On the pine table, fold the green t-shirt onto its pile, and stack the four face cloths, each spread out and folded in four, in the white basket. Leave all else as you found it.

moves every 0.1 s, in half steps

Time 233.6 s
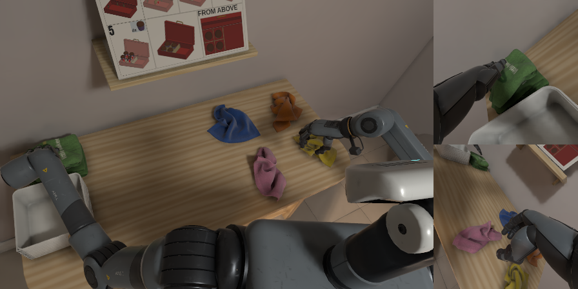C555 R602692388500600500418500557035t517521623i526572625m506572625r485572621e676663310 L384729367500600500542500409028t558397574i533358597m506347601r478356597e460685287

L500510500
L500512500
L500512500
L500510500
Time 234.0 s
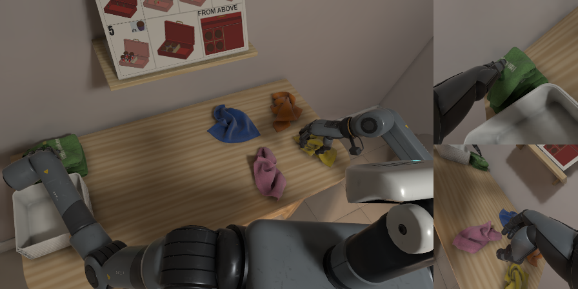C555 R602692388500600500418500557035t517521623i526572625m506572625r485572621e676663310 L384731367500600500542500409028t558397574i533358597m506347601r478356597e460685287

L500510500
L500512500
L500512500
L500512500
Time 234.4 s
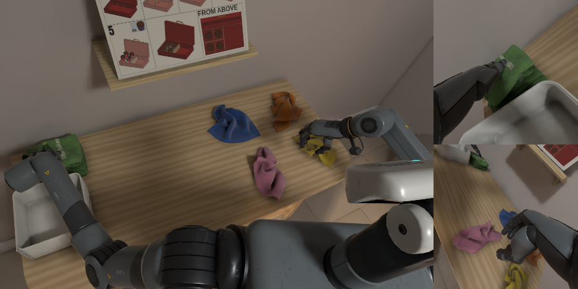C555 R602692388500600500418500557035t517521623i526572625m506572625r485572621e676663310 L384734367500600500542500409028t558397574i533358597m506347601r478356597e461685288

L500510500
L498510501
L498512501
L500512500
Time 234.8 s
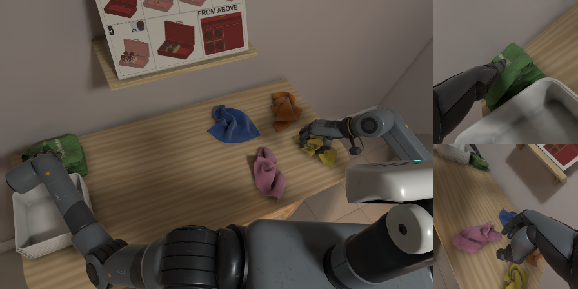C555 R602692388500600500418500557035t517521623i526572625m506572625r485572621e676663310 L384736367500600500542500409028t558397574i533358597m506347601r478356597e461685288

L500512500
L499512498
L499512498
L500510500
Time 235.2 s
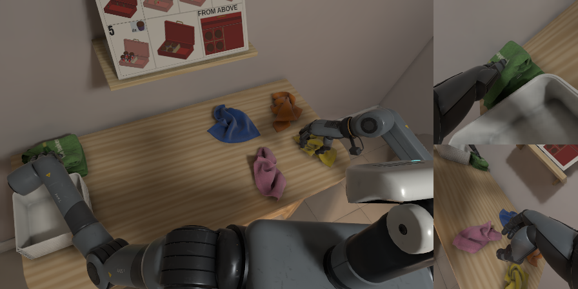C555 R602692388500600500418500557035t517521623i526572625m506572625r485572621e676663310 L384739367500600500542500409028t558397574i533357596m506347601r478356597e461685289

L500508500500500500500
hold
Lm500500501
L499500498
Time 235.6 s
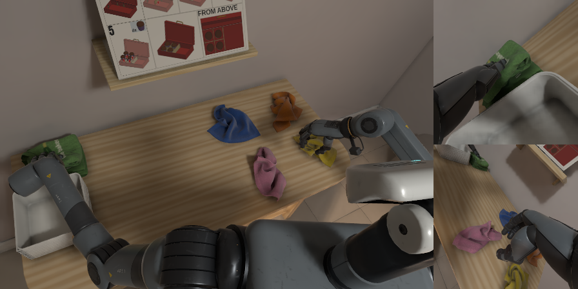C555 R602692388500600500418500557035t517521623i526572625m506572625r485572621e676663310 L384739367499600501542501409028t558397574i533357596m506346600r478356597e461685289

hold
hold
Lm500501501
L500492500
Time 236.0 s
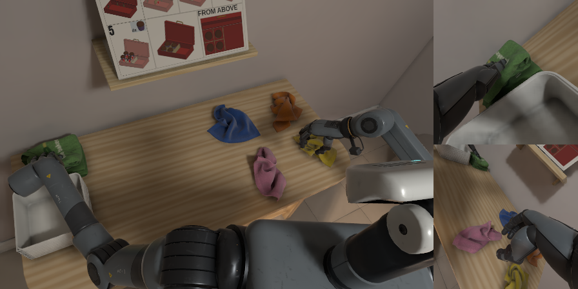C555 R602692388500600500418500557035t517521623i526572625m506572625r485572621e676663310 L384739367500600501542501409028t558397574i533357596m506347601r478356597e461685289

L500480500m500501501
L500470500
L503464501
L504462502499500498500m500500499
